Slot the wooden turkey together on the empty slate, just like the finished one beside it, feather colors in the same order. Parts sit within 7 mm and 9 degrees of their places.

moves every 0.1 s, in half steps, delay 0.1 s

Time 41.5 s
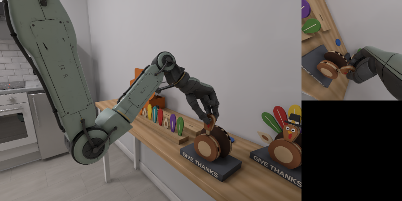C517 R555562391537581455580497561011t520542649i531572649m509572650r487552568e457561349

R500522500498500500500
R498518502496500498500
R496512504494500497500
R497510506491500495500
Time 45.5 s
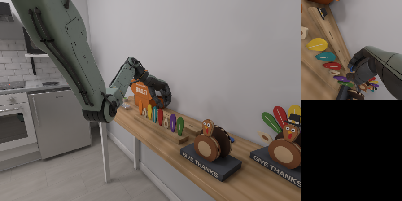C517 R518572460535581454580500560016t520539648i531574650m508574650r487549580e456550386

hold
hold
hold
R504514496
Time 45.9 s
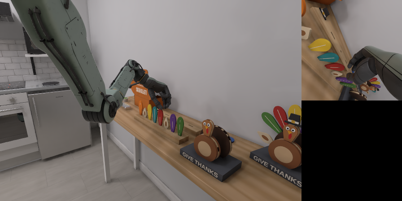C517 R518573460535582454579500561016t520539648i531574650m508574650r487549580e456551386

R507530491500502502500
R511544489
R511552487
R510558485
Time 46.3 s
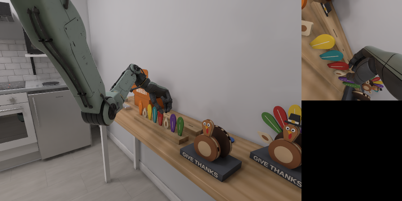C517 R520582458534582454580501560016t520539648i531574650m508574650r487549580e456552383

R508556485
R507546487
R507536491
R506518495
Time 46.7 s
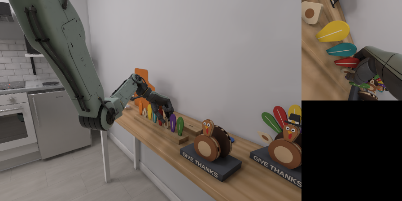C517 R521591455534582454580501560016t520539648i531574650m508574650r487549580e456554379

R502506498
hold
Rt500501500i500499500m500498500
Rt500504500i500496500m500495500
Rm500495500
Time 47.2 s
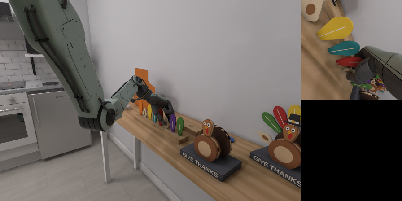C517 R522593455534582454580500560015t520539648i531573650m508573650r487549580e456554378

Rt500504500i500496500m500495500
Rt500503500i500496500m500495500
Rt500503500i500496500m500495500
Rt500503500i500496500m500495499
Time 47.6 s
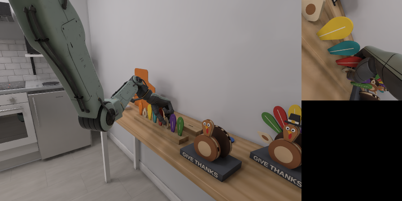C517 R522593455534582454580500560005t520543648i531569650m508567650r487549580e456554378

Rt499500500i500499500m500499499
Rt500504498m500498498r500500499
Rt501508497i499498499m500496498r500500496
Rt501511497i499496498m500495498
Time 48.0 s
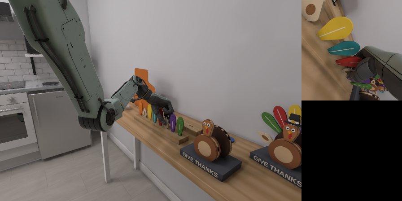C517 R522593455534582454580500560004t520543649i531567650m508565650r487549580e456554378

Rr500500496
Rm499495498r500500497
Rr500500497
Rr500500497
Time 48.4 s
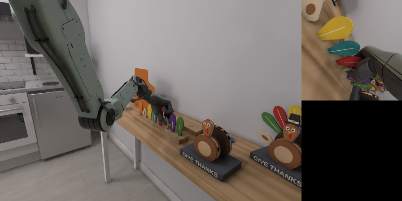C517 R522593455534582454580500560002t520545648i531567650m508565650r487549574e456554378

R500496500r500501497
R500484500
R500470500r500501497
R498462500
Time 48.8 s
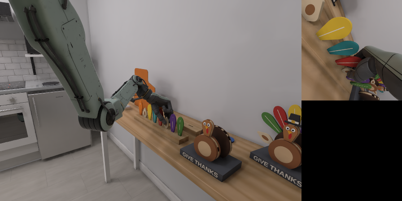C517 R522592455534582454580501560002t520545648i531567650m508565650r487550571e456554379

R496458496r500501497
R488452481504500502500
R482448464506502503500
R482448444511502509500
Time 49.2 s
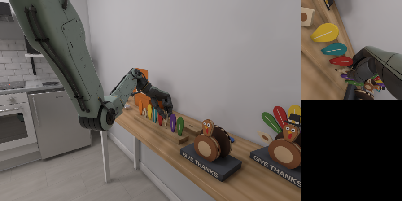C517 R520582454534583456580500560002t520545648i531567650m508565650r487551568e456554378

R487448431517500512500
R497450420520500514500
R508454409522502518500
R518462404524502518500
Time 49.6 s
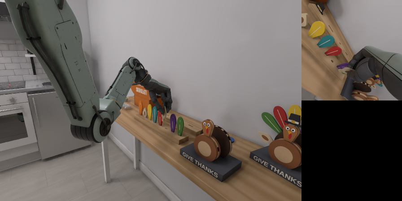C517 R517571440527590466580499560002t520545648i531567650m508565650r487551568e455558366

R524470405522502518500
R529476410520502516500
R530482420518502514500
R531486428517502512500
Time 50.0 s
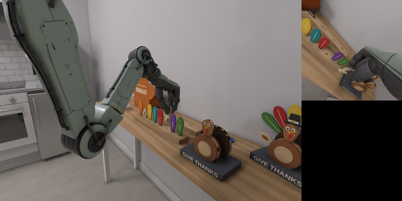C517 R523564418512598485581499559002t520545648i531567650m508565650r487551568e454562351

R531490430517502512500
R533492432515502510500
R533494434515502510500
R536494438515502512500
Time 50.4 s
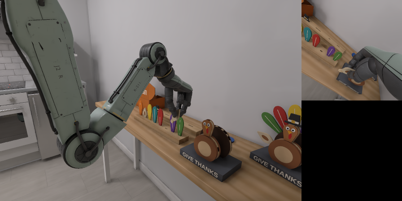C517 R528562405504600497581499558002t520545648i531567650m508565650r487551568e454562346

R538498438515500512500
R540500437515500510500
R540502437515502510500
R543502435515502512500
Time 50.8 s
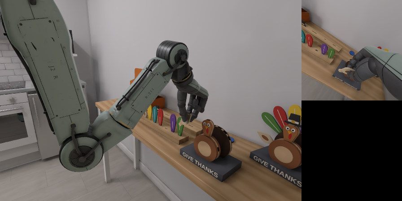C517 R537561390494599511582499558002t520545648i531567650m508565650r487551568e458562343

R547504435517502512500
R555510430520502514500
R562516425522502516500
R569522426524500518500
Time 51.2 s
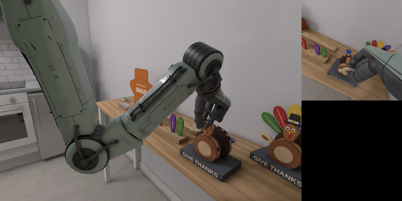C517 R547562377485596524582499557002t520545648i531567650m508565650r487551568e465561340

R573530432524500516500
R571538446522502514500
R567544465520502514500
R560550481515502512500
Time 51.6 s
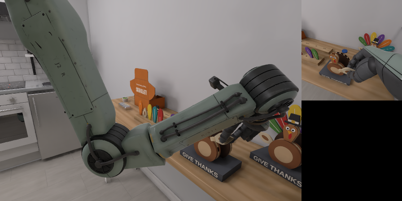C517 R562568363473587541582499557002t520545648i531567650m508565650r487551568e478557333

R551556505511502509500
R535554522509502505500
R511538531
R493520529
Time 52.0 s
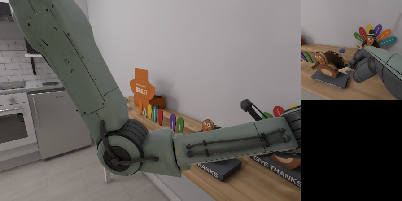C517 R573580364465579551583500556002t520545648i531567650m508565650r487551568e487553331

R490508517
hold
hold
R500502502502498498500
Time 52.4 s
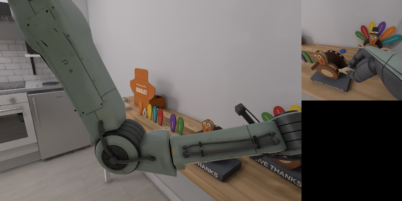C517 R572582367466580550583500556002t520545648i531567650m508565650r487551568e485554332

R498502502503494494500
R496502502503494492500
R494502505503496492500
R495502507
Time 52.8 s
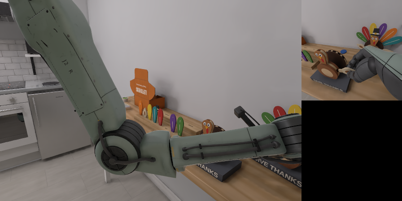C517 R572582368468580551581495559002t520545648i531567650m508565650r487551568e484555332

R495502509502498498500
R493504511500496500500
R492506515
R490506519500498500500
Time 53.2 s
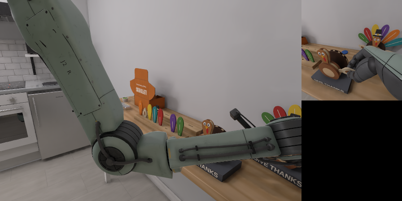C517 R570583370468580551579493560002t520545648i531567650m508565650r487551568e483555333

R488506519500496500500
R491504513
hold
hold
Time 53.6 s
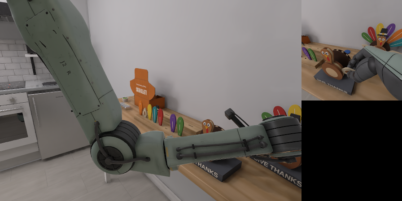C517 R568584373467580550578493562002t520545648i531567649m508565650r487551568e482556334

Rt500507498i499497499m500496498r500501500
Rt500502500i500499500m500499500r500501500
Rt500499500i500501500m500501500r500499500
Rr500499500
Rt500499500i500501500m500501500
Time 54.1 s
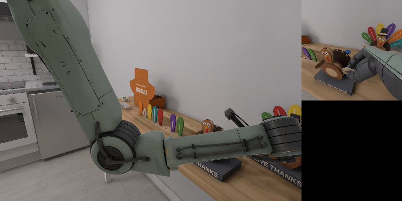C517 R568584373467580550578493562004t520544649i531568650m508566650r487551568e482556334

Ri500501500m500501500
Rt500497500i500503500m500503500
Rt500495500i500505500m500507500r500499503
Rr500499506
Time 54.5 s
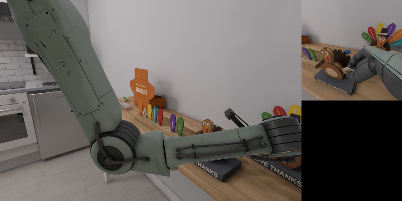C517 R568584373467580550578493562007t519543649i531569650m508568650r487551568e482556334

Rt500498500r500500508
Rr500499507
Rr500499506
R502498498m500500499
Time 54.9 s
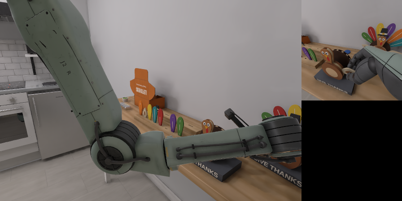C517 R568584373467580550578493562016t519539649i531573650m508574650r487550576e482556334

R509492487
R519484474
R526476463
R530470461
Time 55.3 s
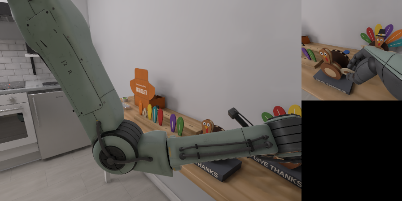C517 R570583370467580550578493562016t519539649i531573650m508574649r487549579e484555333

R528460477498500500500
R524448501496500498500
R510438539489500493500
R496434571483502488500
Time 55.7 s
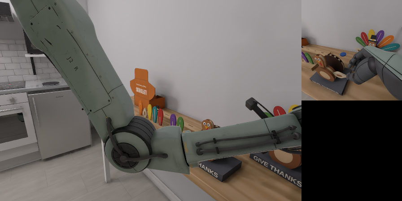C517 R576574365468581549578494562016t519539649i531573650m508574649r487549579e491551331

R480440591480502486500
R468452598478500486500
R462462599478500486500
R458466599478502484500
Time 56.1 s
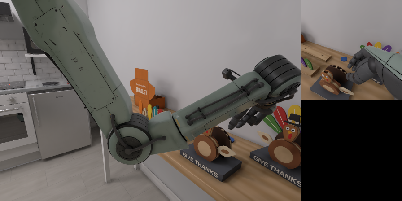C517 R573561383477590536578495562016t519539649i531573650m508574649r487549579e489552339

R454472599478502484500
R450476598478500484500
R448482596480500486500
R448486594480500486500
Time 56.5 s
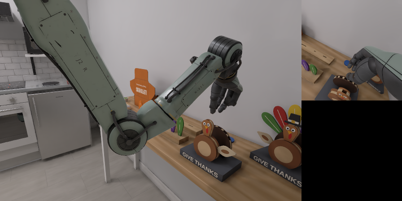C517 R562555407490598518578496562016t519539649i531573650m508574649r487549579e483554354

R449490590480500486500
R449492588480500486500
R445494588480500486500
R443496591480502486500
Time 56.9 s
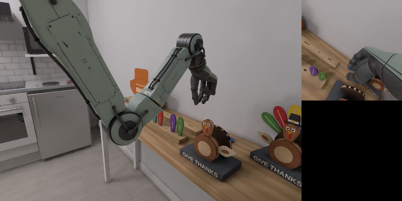C517 R552553423500600505579497562016t519539649i531573650m508574649r487549579e479554362

R441500591478502486500
R441504589478500486500
R439506589478500484500
R435508589478500484500
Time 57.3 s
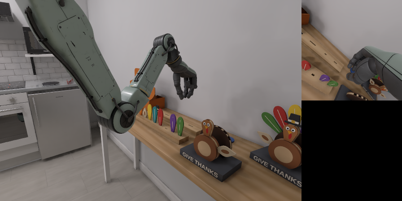C517 R538553445512598486579499561016t519539649i531573650m508574649r487549579e471551379

R433512590478500486500
R433514588480502486500
R431520586480500484500
R431524584478500484500
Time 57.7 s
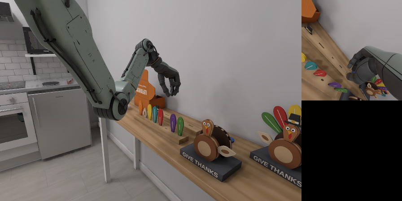C517 R525555461522593472580500560016t519539649i531573650m508574649r487549579e465547389

R432528578478500486500
R433532572480500486500
R436538563483500488500
R441544553485500490500
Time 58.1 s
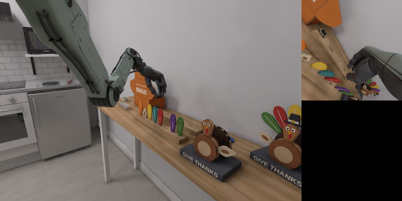C517 R510561478532584456580500560016t519539649i531573650m508574649r487549579e456540402

R446548542489500491500
R459546529493500495500
R473540515
R488524503
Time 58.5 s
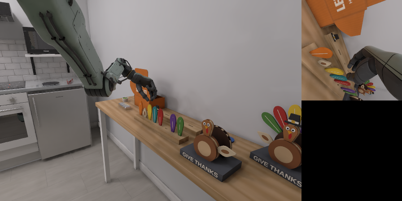C517 R499571487538577448580500559016t519539649i531573650m508574649r487549579e449533411

R498510498
hold
hold
R504510498
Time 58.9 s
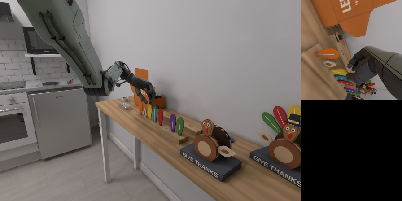C517 R497574488538577449580500560016t519539649i531573650m508574649r487549579e449533411

R506520495
R507528491
R509532489
R509532491
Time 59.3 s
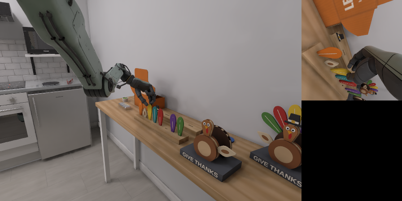C517 R498578487538577449580500560016t519539649i531573650m508574649r487549579e449534410

R505526493
R502514496
hold
R500498500
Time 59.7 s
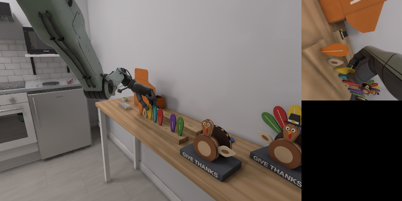C517 R499583485538577448580501560016t519539649i531573650m508574649r487549579e450536408

Rt500502500i500499500m500499500
Rt500505500i500496500m500496500
Rt500505500
Rt500505500i500495500m500496500
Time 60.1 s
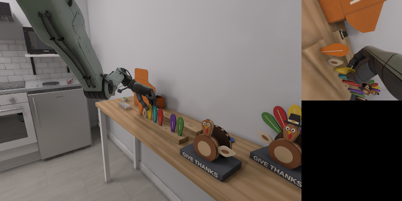C517 R499583485538577449580500560011t520542649i531571650m508571650r487549579e450536408

Rt500505500i500495500m500496500
Rt500505500i500495500m500496500
Rt500500499i500499500m500495500
Rt500504498i499499499m500499499
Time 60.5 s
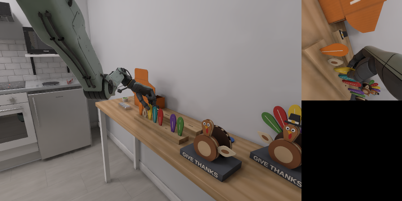C517 R499583485538577449580500560003t519545649i531567650m508568650r487549579e450536408

Rt501508497i499497498m500498498r500500498
Rt501512496i499495498r500500496
Rt501511497m499497499
Rr500500497
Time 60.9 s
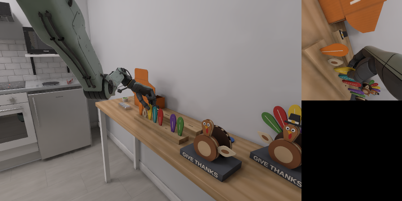C517 R499583485538577449580500560002t520546648i531567650m509568649r487549577e450536408

Rt501509497m499496498r500500497
Rm500496498r500500497
Rr500501497
R500498500r500501497
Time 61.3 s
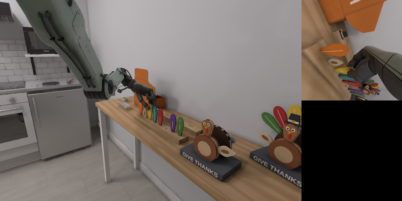C517 R499583485538577449580500560002t520546648i531567650m508567649r487549573e450536408

R500484500
R500468500r500501497
R502460500
R508458499
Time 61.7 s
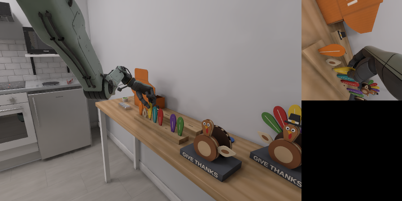C517 R499578485538577449580500560002t520546648i531567650m508567649r487550569e450536408

R526454501r500501498
R548452497498500498500
R566452481
R576452462496500496500
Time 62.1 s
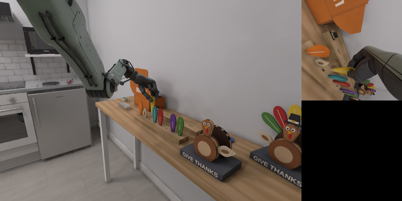C517 R507568485538577448580500560002t520546648i531567650m508567649r487551567e454535409

R574456444495500494500
R567462430495500494500
R560464423495500494500
R556466420493502495500
